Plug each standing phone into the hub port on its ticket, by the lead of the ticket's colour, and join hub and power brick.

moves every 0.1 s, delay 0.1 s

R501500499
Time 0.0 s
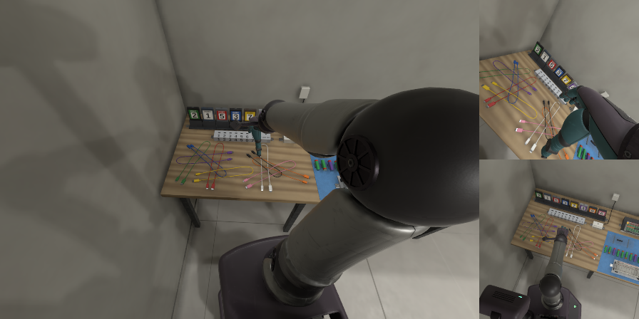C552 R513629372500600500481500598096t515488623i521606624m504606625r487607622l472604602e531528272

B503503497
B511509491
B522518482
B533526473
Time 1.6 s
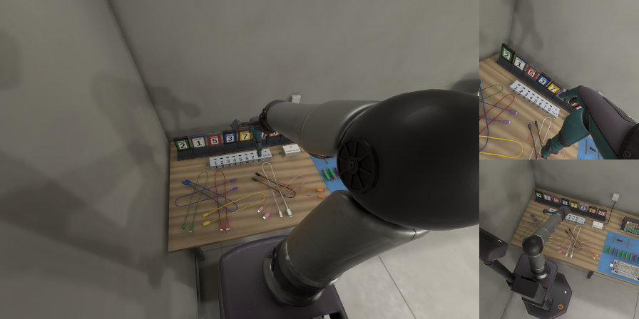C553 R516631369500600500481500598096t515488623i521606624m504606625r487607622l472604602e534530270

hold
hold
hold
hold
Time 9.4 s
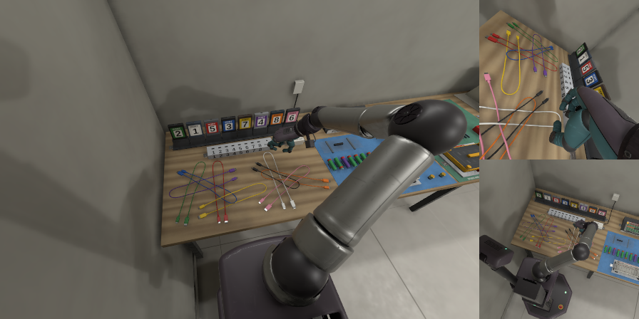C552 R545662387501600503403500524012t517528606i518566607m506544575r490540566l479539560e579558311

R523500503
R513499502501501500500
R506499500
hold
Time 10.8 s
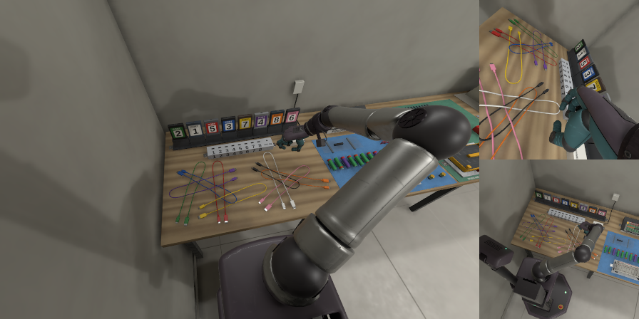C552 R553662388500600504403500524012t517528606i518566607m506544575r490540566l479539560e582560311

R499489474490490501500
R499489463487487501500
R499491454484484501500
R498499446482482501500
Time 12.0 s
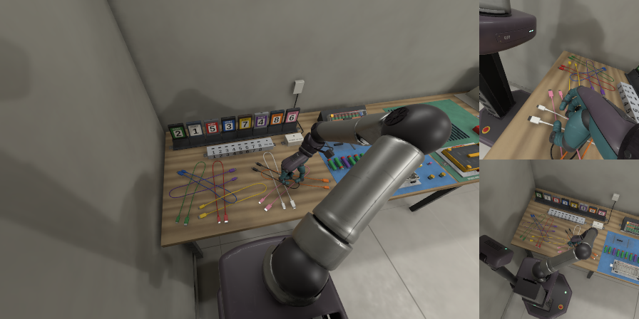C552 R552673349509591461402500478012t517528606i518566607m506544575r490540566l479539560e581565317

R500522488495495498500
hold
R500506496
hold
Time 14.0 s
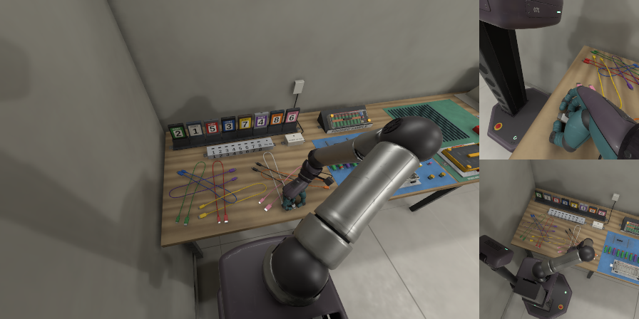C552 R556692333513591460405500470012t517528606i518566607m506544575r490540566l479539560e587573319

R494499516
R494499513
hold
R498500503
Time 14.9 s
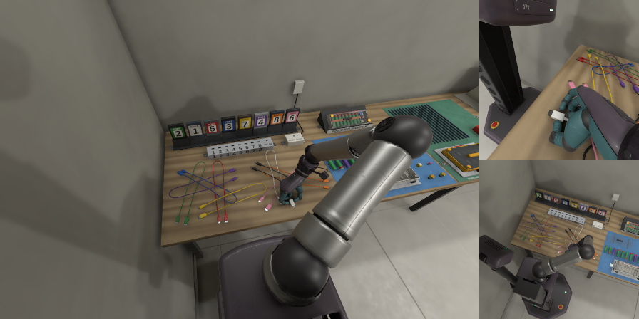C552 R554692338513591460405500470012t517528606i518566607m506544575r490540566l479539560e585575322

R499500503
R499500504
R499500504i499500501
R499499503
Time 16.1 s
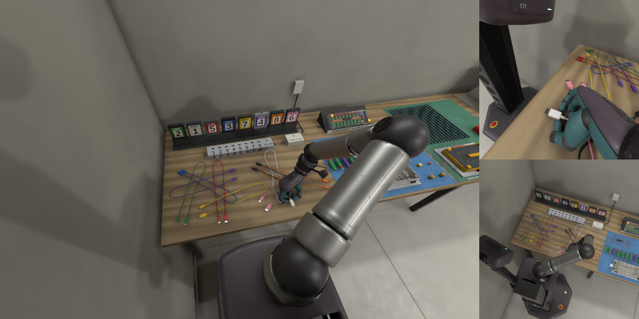C552 R554692340513591460405500470009t517530606i518564608m506544575r490540566l479539560e585575323

Ri500495500
Rt500501500
R500501499t501505497i501493496m500500498r500500499l500500499
R500502499t502514492i503486491m500500497r500500497l500500497
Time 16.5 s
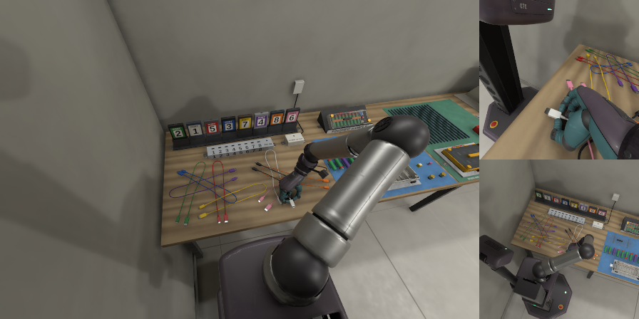C552 R554692340513591460405500470005t517532606i518560608m506544574r490540566l479539560e585575323

R500504499t503520488i505481486m500500497l501500497
R500504499t503522488i505479487m500500497r500500497
Rm500500497r500500497l501501498
R500503499m500500497l500500498
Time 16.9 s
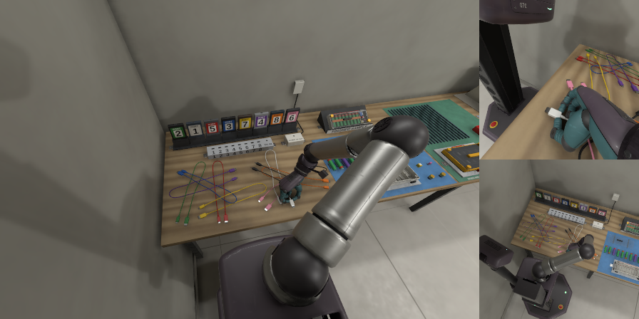C552 R554692340513591460405500470003t518533606i518559607m506544570r491540563l479539556e585576323

R500503499m500500497r500500497l500500498
Rt502522487m500500497r500500497l500500498
hold
Rm500500497r500501498l500501498
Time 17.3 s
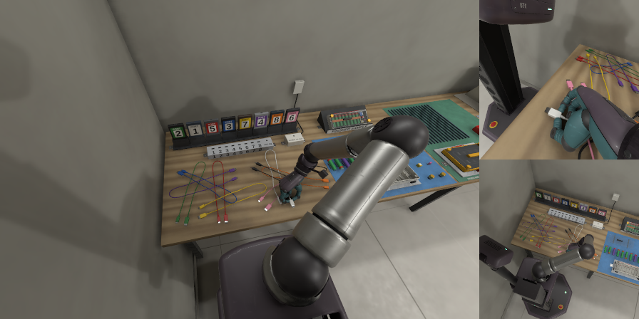C552 R554692340513591460405500470003t518533606i518559607m506544566r491540559l479540553e585576323

hold
hold
R500499499500500500500m500501498r499501499l500501499
R500497499
R499490499
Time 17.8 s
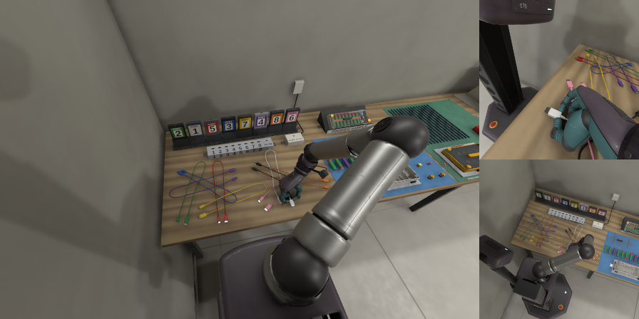C552 R554692340512591460405500470004t518533606i518559608m506545563r490541557l478541552e585576323

R498480500501500500500i505479485r500501499
R495465502503500501500
R492453505505500501500
R488442507508500502500
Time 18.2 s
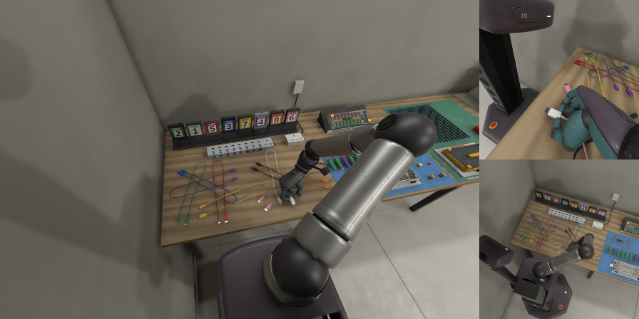C552 R553685341512592462405500470004t518533606i518559608m506545562r490542556l478542551e584572320

R485435509509500502500
R482431511511501503500
R481430512511501504500
R478430513512501504500
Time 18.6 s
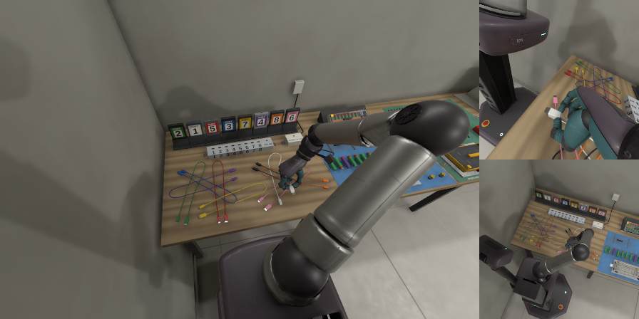C552 R548666345510595471405501470004t518533606i518559608m506545562r490542556l478542551e580558311

R476432515512501504500
R472434518513500504500
R469436520514500504500
R466439523515500504500
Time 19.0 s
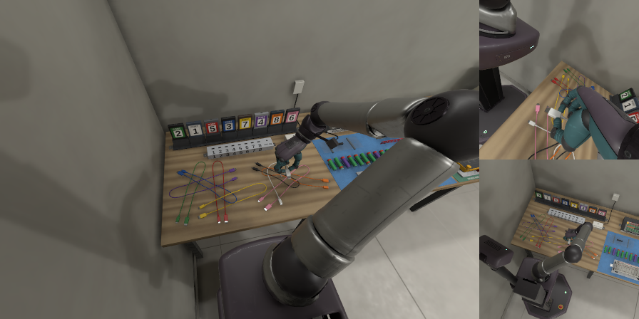C552 R541645351506599484404501471004t518533606i518559608m506545562r490542556l478542551e572546299

R463443525516501505500
R458449528517501505500
R455455530518501506500
R451463533520501506500
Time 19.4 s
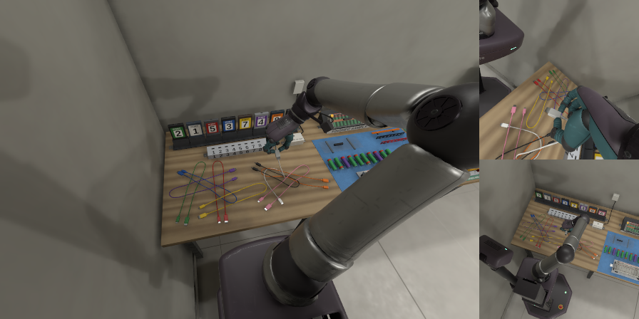C552 R529627360501600502404502472004t518533606i518559608m506545562r490542556l478542551e564539292

R449470535521501506500
R446480537521501506500
R445489539522501506500
R444500540522501506500
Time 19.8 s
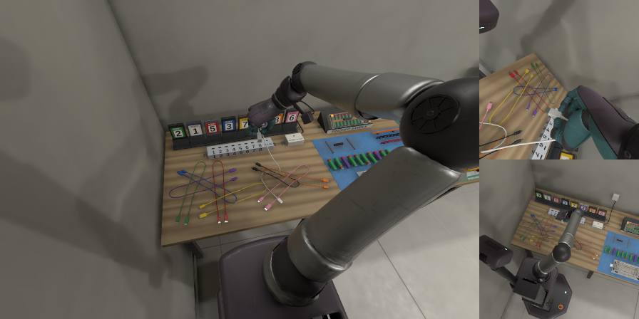C552 R513618372496597523404502473004t518533606i518559608m506545562r490542556l478542551e560536290

R445510540522501506500
R446520538522501506500
R448529537522501505500
R451537535522501505500
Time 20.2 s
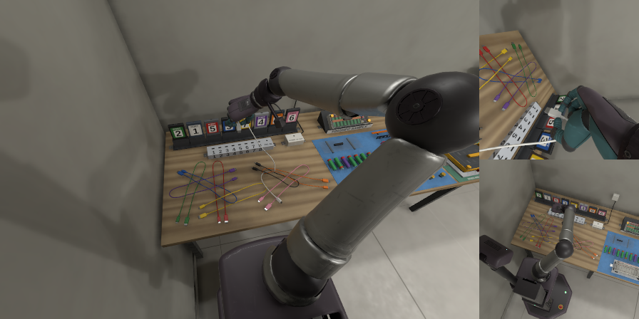C552 R495621386490589545403502474004t518533606i518559608m506545562r490542556l478542551e560539297

R454544533522501505500
R458550531521501505500
R461555528521501505500
R466558525520501504500
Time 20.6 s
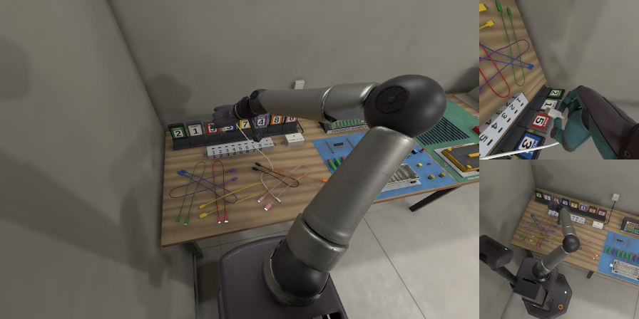C552 R481634397487576563403503476004t518533606i518559608m506545562r490542556l478542551e563547312

R470560522519501504500
R475559518517501503500
R479557515515500503500
R483554512514500503500
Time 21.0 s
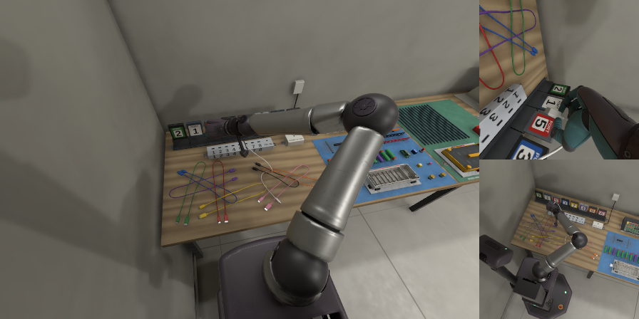C552 R471653406485560578403504478004t518533606i518559608m506545562r490542556l478542551e569573333

R486551510513500503500
R489546509511501502500
R491540507510501502500e509568515
R493530505508501502500e505557510
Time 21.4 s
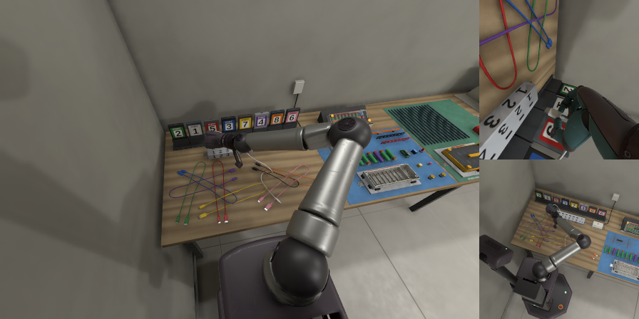C552 R466668410484550585402504479004t518533606i518559608m506545562r490542556l478542551e573596341

R495522503e505542505
R498512502503500501500e503525502
R499506501e501512501
Re499505501
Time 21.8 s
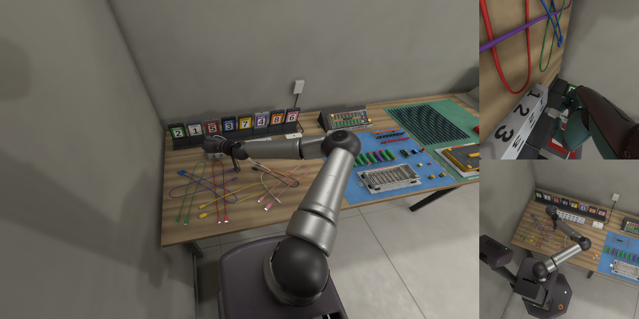C552 R465672412484545588402504480004t518533606i518559608m506545562r490542556l478542551e573605343

hold
hold
hold
R501501497501499502500
R502502497502498504500
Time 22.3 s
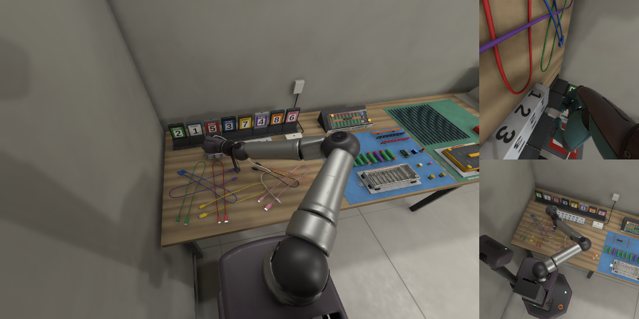C552 R465673412484545588402504480004t518533606i518559608m506545562r490542556l478542551e573606343

R503504497502498505500
R502504497502498504500e510523495
R501505499
R499505499
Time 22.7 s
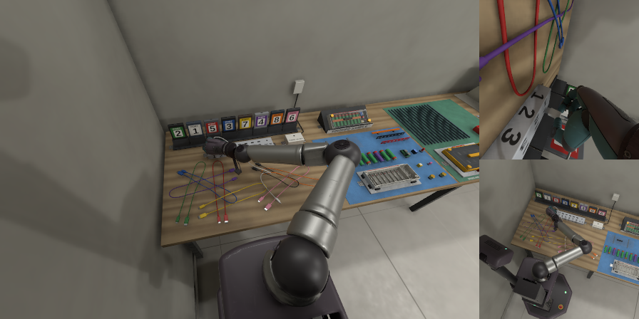C552 R466674412480543588402500478004t518533606i518559608m506545562r490542556l478542551e577613341

R498504501
R498503502
R497503504
R497503504
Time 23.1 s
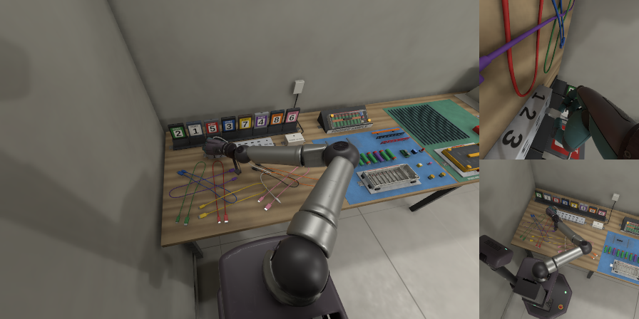C552 R465675411479542588403499477004t517534606i518559608m506545562r490542556l478542551e577616341

R498503502
R500503499
R502502497t504519489i505479484r500501499
R503502496
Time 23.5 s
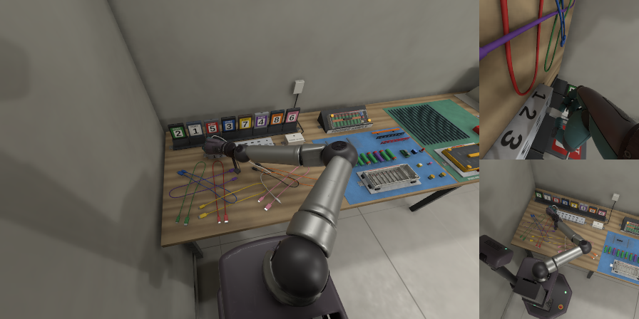C552 R464676412479542588403499477002t517535605i518559608m506545562r490542556l478542551e576616342

hold
hold
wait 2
R501503499
R501503500
